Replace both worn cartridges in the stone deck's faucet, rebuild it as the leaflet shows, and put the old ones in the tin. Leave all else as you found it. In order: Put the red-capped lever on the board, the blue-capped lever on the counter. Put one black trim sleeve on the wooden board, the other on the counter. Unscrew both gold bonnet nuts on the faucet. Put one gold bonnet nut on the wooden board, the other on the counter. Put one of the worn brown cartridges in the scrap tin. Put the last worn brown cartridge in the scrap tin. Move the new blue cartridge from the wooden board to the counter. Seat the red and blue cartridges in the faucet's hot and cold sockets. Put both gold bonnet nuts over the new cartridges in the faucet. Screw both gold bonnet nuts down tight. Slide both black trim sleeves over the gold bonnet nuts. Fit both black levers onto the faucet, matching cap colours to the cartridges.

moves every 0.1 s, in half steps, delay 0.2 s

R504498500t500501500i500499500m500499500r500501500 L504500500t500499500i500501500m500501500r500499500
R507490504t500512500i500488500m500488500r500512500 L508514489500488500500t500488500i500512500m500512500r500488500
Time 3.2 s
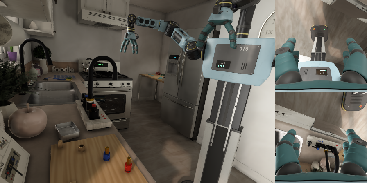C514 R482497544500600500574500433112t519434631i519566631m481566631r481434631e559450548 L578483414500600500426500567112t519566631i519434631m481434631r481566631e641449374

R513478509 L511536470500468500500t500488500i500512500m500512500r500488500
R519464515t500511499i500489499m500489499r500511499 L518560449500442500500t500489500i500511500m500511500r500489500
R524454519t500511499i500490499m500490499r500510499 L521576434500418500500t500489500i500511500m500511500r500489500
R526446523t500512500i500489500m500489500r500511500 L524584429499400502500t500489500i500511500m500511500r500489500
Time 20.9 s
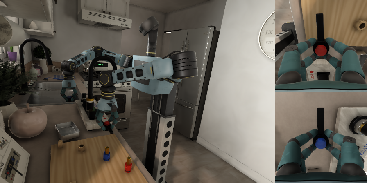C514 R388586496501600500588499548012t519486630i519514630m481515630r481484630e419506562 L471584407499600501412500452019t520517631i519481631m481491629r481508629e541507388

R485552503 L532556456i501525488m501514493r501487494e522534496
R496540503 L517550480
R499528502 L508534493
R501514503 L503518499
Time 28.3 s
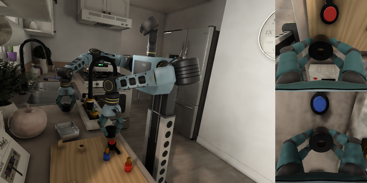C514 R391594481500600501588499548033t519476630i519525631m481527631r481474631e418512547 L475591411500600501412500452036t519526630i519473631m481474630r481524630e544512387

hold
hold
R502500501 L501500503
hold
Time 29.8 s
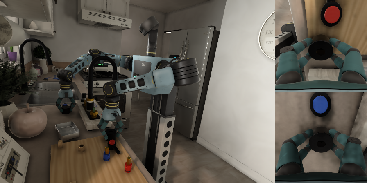C514 R391597481500600500588500548035t519475631i519526631m481527631r481473631e418512547 L475594411500600500412500452038t519526631i519472631m481473631r481525631e543512387

R503492504t500492500i500508500m500507500r500493500 L502492501t500507500i500494500m500494500r500508500
R502484501t499493500r500494500 L501478503500502500500i500495500m500494500r500508500
R502474501500502500500i500504500m500502500r500497500 L500462504500510500500t499503500i500498500m500497500r500505500
R506462501500516500500t499499501i500501500 L493444512500536500500r500502500
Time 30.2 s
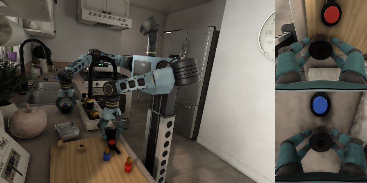C514 R391596481500600500588500548048t519468631i519532631m481533631r481468631e418512547 L475594411500600500412500452050t519533631i519467631m481468631r481531631e543512387

R511452501500534500500 L483434523500564500500
R522448498500552500500 L473436538500588500500
R530450498500566500500 L464446547500598500500
R539460498498572499500 L461460552500602500500
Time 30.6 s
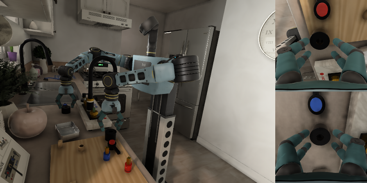C514 R392589481499600500595500533052t518466631i519534631m481534631r481466631e418508549 L472583414500600500402500482053t518534631i519465631m481466631r481534631e542509387

R542468502498576499500 L461470552500602500500
R545472505501576498500 L461476552500602500500e444484516
R545476510501576498500 L464480551500602500500
R544478514501576498500 L462482550500604500500
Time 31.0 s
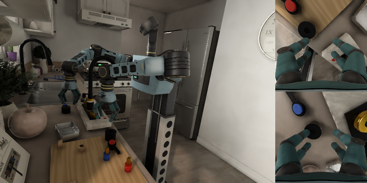C514 R399582480499600500599501488052t518466631i519534631m481534631r481466631e419502551 L465577423500600500410500543053t518534631i519465631m481466631r481534631e532506390

R543480518498576499500e508472515 L462484550502604501500
R543482521500576500500 L461484552502602501500
R545484522500576500500 L460484554501602503500
R548484525501576498500 L459484555501602503500
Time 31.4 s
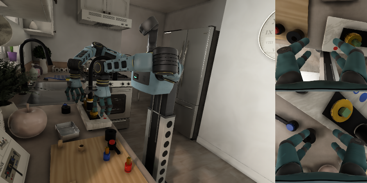C514 R407579483499600500583500445052t518466631i519534631m481534631r481466631e421497554 L458574432501600500453500588053t518534631i519465631m481466631r481534631e523505393

R548482525499574497500 L457482556501602503500
R550482526499568497500 L454486562500600500500e437500539
R549482528500560500500 L453492563500594500500e436500543
R543484525500542500500 L460506554500570500500
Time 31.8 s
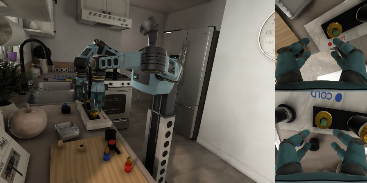C514 R415576487500600500551500414052t518466631i519534631m481534631r481466631e423493558 L450571442501600500514500599053t518534631i519465631m481466631r481534631e512505398

R534488520 L473518538501542503500
R521494511501508498500 L488518519501518503500
R512496504
hold
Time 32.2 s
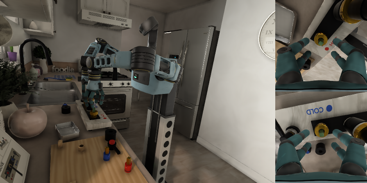C514 R421574491499600500534500406052t518466631i519534631m481534631r481466631e424490562 L445573449501600500544500590053t518534631i519465631m481466631r481534631e505506403

hold
L502498501500500500500
hold
R502500501
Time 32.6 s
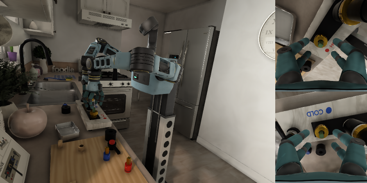C514 R421574491500600500533500406052t518466631i519534631m481534631r481466631e424490562 L444574449500600500545500589053t518534631i519465631m481466631r481534631e505506404

R502502501t500505500i500495500m500495500r500505500 L503502499t500495500i500505500m500505500r500495500
R503518499e498500490 L504518500
R504534500t500505500i500495500m500495500r500505500 L505536498t500495500i500505500r500495500
R504544500t500506500i500495500m500495500r500505500 L505546498t500495500i500505500m500505500r500495500
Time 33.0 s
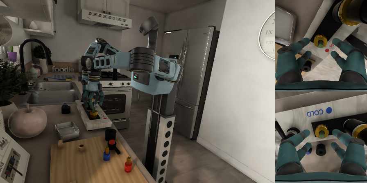C514 R421574491500600500533500406048t518469632i519532631m481532631r481468631e424490562 L444574449500600500546500589048t518532631i519467631m481468631r481532631e504506404

R504546500t500506500i500495500m500495500r500505500 L504546497t500495500i500505500m500505500r500495500
R503538499t500506500i500495500m500495500r500505500 L502538501t500496500i500505500r500495500
R502526501t500506500i500495500m500495500r500505500 L502528501t500496500i500505500m500504500r500495500
R502514501t500506500i500495500m500495500r500505500 Lt500496500i500505500m500504500r500495500
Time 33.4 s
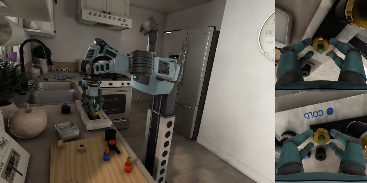C514 R422582491500600500533500406033t518476632i519526631m481526631r481474631e423493559 L444582449501600500545500589035t518525631i519474631m481474631r481526631e504510404

Rt500506500i500495500m500495500r500505500 Lt500496500i500505500m500504500r500496500
Rt500500499i500500499m500498500r500505500 Lt500496500i500505500m500499500r500501500
Rt500503499i500499500r500501500 Lt500496500i500505500m500499500r500501500
Rt500510496i500488496m500487496r500511496 Lt500496500i500499500
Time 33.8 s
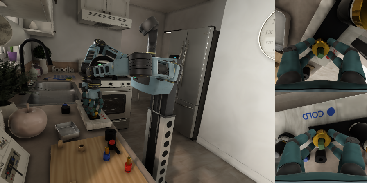C514 R422584491500600500533500406026t518481632i519523631m481523631r481478631e423493558 L444584449500600500545500589026t518521631i519478631m481476631r481522631e503511404

Rt500516494i500479492m500479492r500520492 Lt500497499i500506498m500507499r500493499
Ri500478492m500478491r500520492 Lt500491496i500517493m500518494r500482494
R503498499500498500500t500516494i500477491m500476490r500521491 L503500499500498500500t500485494i500526489m500526490r500474490
R503498499500488500500t500517493i500475490m500474489r500523490 L503500499500488500500t500489496i500520492m500520493r500481493
R503498499500474500500t500519492i500473488m500472487r500526488 L504498502500474500500
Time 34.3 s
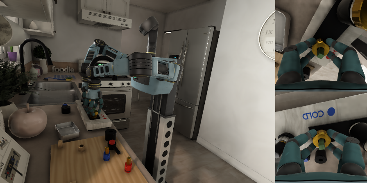C514 R421585491500600500533500406022t519483630i519521630m481521631r481481630e422493558 L444584449500600500546500589021t518518630i519481631m481478631r481521631e503511404

R504498500500450500500t499517494i500477491m500476490r500522491e493518505 L504498502500450500500i500518493m500518494
R504498502500426500500t499513495i500481493m500481492r500517493e489528512 L504498502499428502500
R504498502500402500500 L504498502499404502500t500489496i500520492m500520493r500480492
R504498502500386500500t499515494i500478491m500479491r500520491 L504498502499388502500t500487495i500522491m500523491r500477491
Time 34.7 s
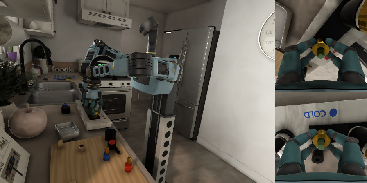C514 R421585491500600500547500412020t520483630i519520630m481519630r481482630e422494559 L444584449501600500532500595019t519517630i519482630m481479630r481520631e503511404

R504498502500378500500t499517493i500475490m500476489r500523490 L504498502500378500500t500485493i500525488m500525489r500475488
R504498502500374500500t498519492i500473488m500473487r500525488 L504498502500374500500t500484493i500526487m500526488r500474488e497490505
R504498502499372502500 L504498502500374500500
R504498502499372502500 L504498502499374502500t499485494i500527487
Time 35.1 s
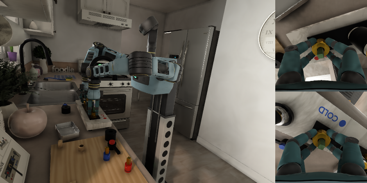C514 R421584491500600500591500458021t520483630i519520630m481519630r481482630e421499561 L444584449500600500470500595018t519516630i519482630m481479630r481519630e503510404

R504498502500372500500i501473488m501473487r501525488e497508501 L503498504499374502500
R504498502500374500500 L503498504500374500500
R504498502500374500500 L504498505502374501500
R504498502500372500500 L503498504500374500500e496486507
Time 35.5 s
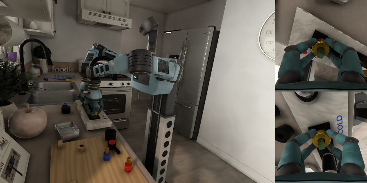C514 R421584490500600500594500533020t519483630i519519630m481519630r481482630e420501562 L444584449500600500412500548018t519516629i519482630m481480630r481519630e503508405

R504498502500372500500 L502498505500374500500
R503498504500372500500e498506499 L502498505500374500500
R503498504500374500500 L502498505500374500500
R503498504500372500500 L502498505499374502500
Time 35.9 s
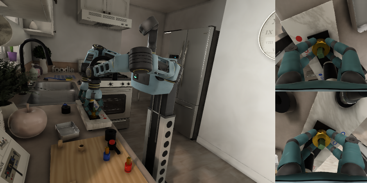C514 R421584490500600500544500590020t519483630i519519630m481519630r481482630e420503562 L445584448500600500404500473018t519516630i519482630m481480630r481519630e503506405

R503498504500372500500 L502498505500374500500
R503498504500372500500e499504502 L500498504500374500500
R503498504500374500500 L500498504500374500500
R501498503500374500500t499518492i501473488m501473487r501525488 L500498504500374500500
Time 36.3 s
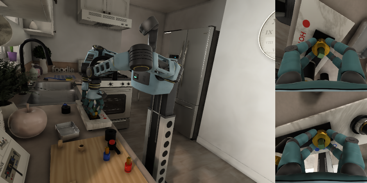C514 R422584490500600500468500595020t519483630i519519630m481519630r481482630e419504563 L445584449500600500450500414018t519517630i519482630m481480630r481519630e503504406

R501498503500372500500i501473487m501473487r501525488 L500498504500374500500e495480513
R501498503500380500500i501473487m501473487r501525488 L498498504500380500500
R501498503500416500500i501473488m501473487r501525488 L498498504500416500500
R501498503500458500500i501473488m501473487r501525488 Li501526488m501525489r501474488
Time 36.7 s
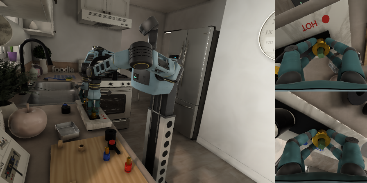C514 R422584490500600500407500536020t520483630i519520630m481519630r481482630e419506563 L445584449500600500533500406018t519517630i519483630m481480630r481519630e503500408

R501498503500486500500t498518493i502473488m502473487r502525488
Rt498513496i502481493m502481492r502518493
Ri502481493m502481493r502517494 L499498502499500502500
Ri502481492m502481492r502517493
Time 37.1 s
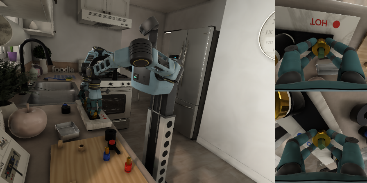C514 R422584490500600500400500509020t520483630i519520630m481519630r481482630e419506564 L445584449501600500558500418018t519517630i519483630m481480630r481519630e502499409

Ri502481492m502481492r502517493
Rt499510497i502485495m501485495r501513495 Lt499488496i501520492m501519493r501480492
R501498503500504500500t500503499i501495499m501495499r501505499 L499498502500504500500t500496499i500507498m500507498r500493498
R501498503500510500500t500499500i500501500m500501500r500499500 L499498502500510500500t500501500i500499500m500499500r500501500
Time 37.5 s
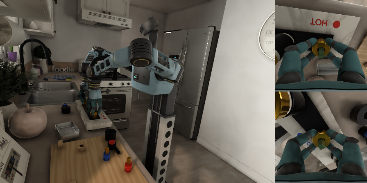C514 R422584490500600500400500509021t519483631i519520630m481520631r481482630e419506564 L445584449500600500558500418018t519517630i519483630m481480630r481520630e502499409

R501498503500526500500t500497500i500503500m500503500r500497500 L499498502500526500500t500503500i500497500m500497500r500503500
R502500501500548500500t500495500i500505500m500505500r500495500e501492494 L499498502500548500500t500504500i500495500m500495500r500504500
R502500501500580500500t499492500i500507500m500507500r500493500 L499498502500580500500t499507500i500493500m500493500r500505500
R502500501500608500500t499492500i500507500m500504500r500493500 L502500501500608500500t499507500i500494500m500495500r500504500
